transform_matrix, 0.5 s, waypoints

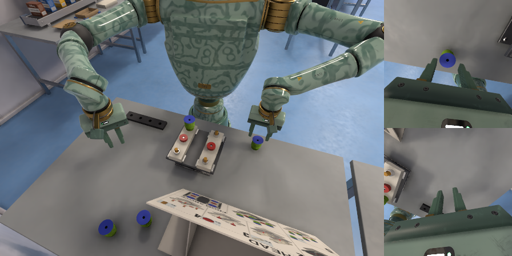R 561 -198 179, 1 0 -100, 65 -76 0, 24. L 351 251 74, 0 -1 -100, -13 -99 1, 52. Base. Camera 855 129 655, -63 -17 -76, -24 97 -3
right matrix: 0.760 0.650 0.009 0.561 0.650 -0.760 0.002 -0.198 0.008 0.004 -1.000 0.179; gripper: 0.024
left matrix: 0.991 -0.135 -0.001 0.351 -0.135 -0.991 -0.008 0.251 0.000 0.009 -1.000 0.074; gripper: 0.052
base: 0.000 0.000 0.000

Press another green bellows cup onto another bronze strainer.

right matrix: 0.760 0.650 0.010 0.562 0.650 -0.760 0.002 -0.198 0.009 0.004 -1.000 0.178
left matrix: 0.991 -0.136 0.004 0.354 -0.136 -0.991 -0.014 0.252 0.006 0.013 -1.000 0.045; gripper: 0.051
